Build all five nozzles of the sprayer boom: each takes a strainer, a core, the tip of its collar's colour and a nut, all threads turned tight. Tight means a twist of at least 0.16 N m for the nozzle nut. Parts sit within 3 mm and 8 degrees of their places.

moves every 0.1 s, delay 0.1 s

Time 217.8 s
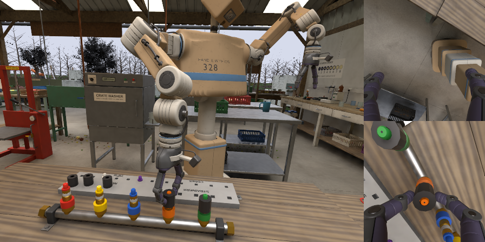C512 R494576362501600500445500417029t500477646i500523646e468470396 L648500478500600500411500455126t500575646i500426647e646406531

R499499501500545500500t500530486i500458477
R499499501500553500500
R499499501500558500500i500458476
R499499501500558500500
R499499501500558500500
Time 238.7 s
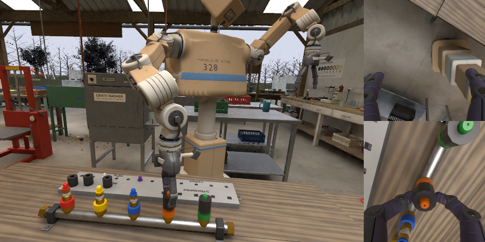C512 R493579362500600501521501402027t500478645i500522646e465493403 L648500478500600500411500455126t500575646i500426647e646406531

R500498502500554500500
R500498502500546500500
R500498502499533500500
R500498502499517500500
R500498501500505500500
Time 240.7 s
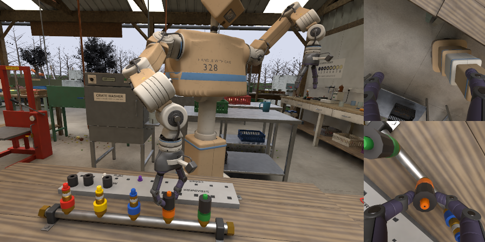C512 R494579362500600500428500430027t500479645i500522646e465496404 L648500478500600500411500455126t500575646i500426647e646406531

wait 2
Rt500515495i500477491
Rt500501500i500499500
R499498502t500498500i500502500
Rt500496500i500503500
Rt500494500i500505500
Rt500494500i500506500
Ri500504500
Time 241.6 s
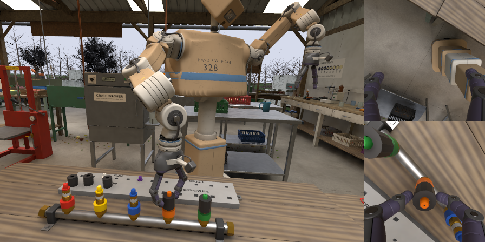C512 R493579362500600500427500431038t500472645i500527646e465496404 L648500478500600500411500455126t500575646i500426647e646406531

hold
hold
hold
R493494506500489500500
R485490511499476500500e477493501
R473491518499463500500e461487503
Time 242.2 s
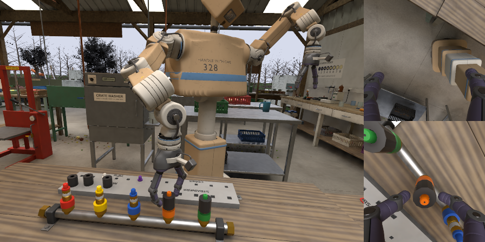C512 R492577363500600500435500424044t500469645i500530646e464496405 L649501478500600500411500455126t500575646i500426647e646406531

R465494525500453500500e453480504
R461498529501448500500e453475506
R459500531502446500500e456476510
R460502530501446500500e461482514
R460503529501446500500
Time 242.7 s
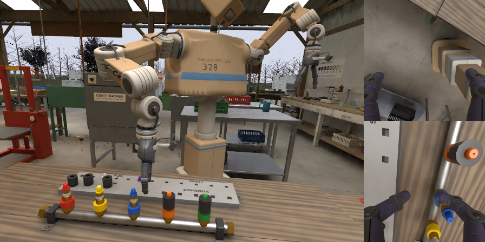C512 R474576377500600500517500401044t500469645i500530646e440486409 L648500478500600500411500455126t500575646i500426647e646406531

R460503529501446500500
R460503529501445499500
R461504529500444499500
R461505529500444500500
R461506528500445500500
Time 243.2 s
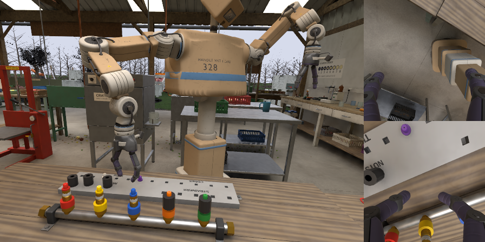C512 R451579393500600500595500469044t500469645i500530646e419476422 L648500478500600500411500455126t500575646i500426647e646406531

R462508528500446500500
R463509527500447500500
R466509525500450500500
R473510520500458500500
R483510513500471500500
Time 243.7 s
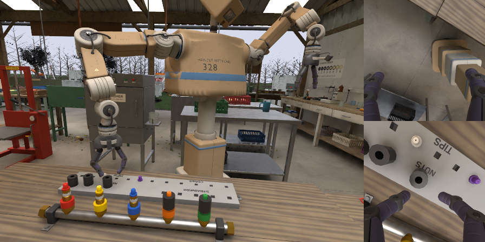C512 R434584405500600501587500549044t500469645i500530646e413470429 L648500478500600500411500455126t500575646i500426647e646406531

R491506507500483500500
R497501503
hold
hold
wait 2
R501499501
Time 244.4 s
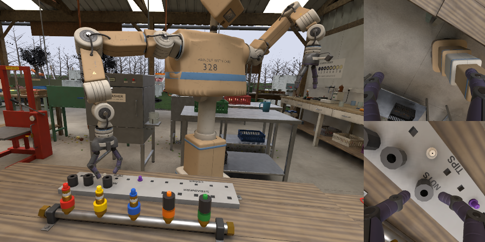C512 R431587408500600501575499566044t500469645i500530646e412470431 L648500478500600500411500455126t500575646i500426647e646406531

hold
hold
R501498501
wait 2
R500501501499500500500
R500505500
R500507500
R501509501
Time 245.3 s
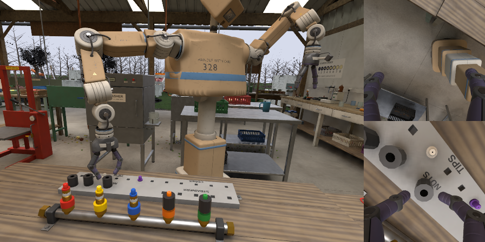C512 R431588407500600500575500566044t500469645i500530646e412471430 L648500478500600500411500455126t500575646i500426647e646406531

R501509501
R500509502
R500507501
R501504501t500504500i500495500
hold
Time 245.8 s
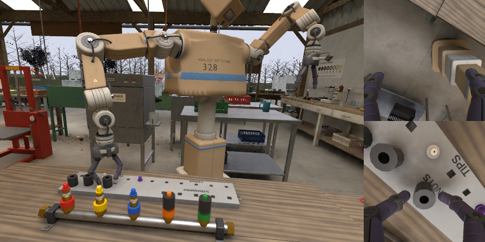C512 R431593407500600500575500566044t500469645i500530646e414475429 L648500478500600500411500455126t500575646i500426647e646406531

R500499502
Rt500504500i500496500
Ri500496500
Rt500503500i500496500
Rt500499500i500499500
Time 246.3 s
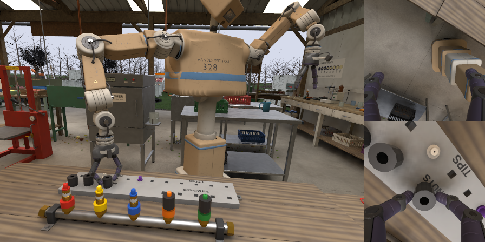C512 R431594407500600500575500566032t500475646i500524647e414475429 L648500478500600500411500455126t500575646i500426647e646406531

Rt500503499i500494498
Rt500507499i500490497
Rt500509498i500488496
R501498501500499500500t500508498
R502493500500494500500t500508498i500487497
R504486497500486500500
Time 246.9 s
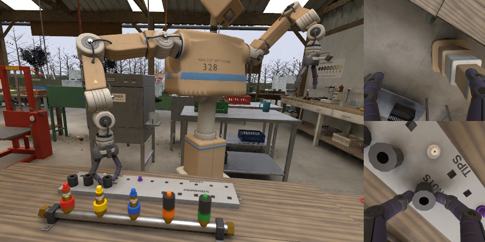C512 R432593407500600500573500569029t500476646i500522646e414475429 L648500478500600500411500455126t500575646i500426647e646406531

R509479490500470500500
R516475484500456500500
R521474479500447500500
R523475476500443500500
R523477475500443500500
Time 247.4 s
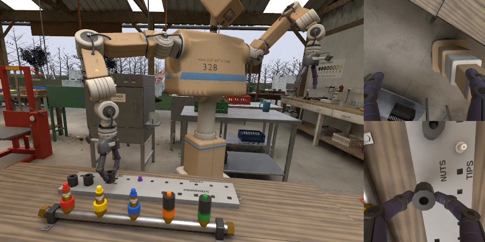C512 R439581398500600500504500600029t500476646i500522647e415472427 L648500478500600500411500455126t500575646i500426647e646406530

R523477475500443500500
R524477475500443500500
R525478474499442500500
R525480474499443500500e520502479
R525481474500443500500
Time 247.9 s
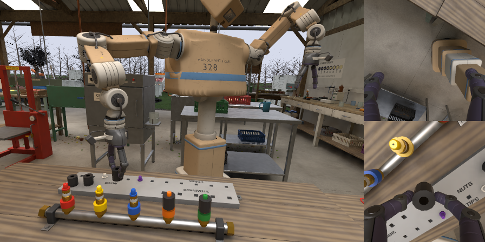C512 R450572385500600500423501563029t500476646i500522647e420474421 L648500478500600500411500455126t500575646i500426647e646406531

R526481473500443500500
R526483473500442500500
R526485473500443500500e532495475
R526488474499445500500e533487476
R519493480499459500500e528485481
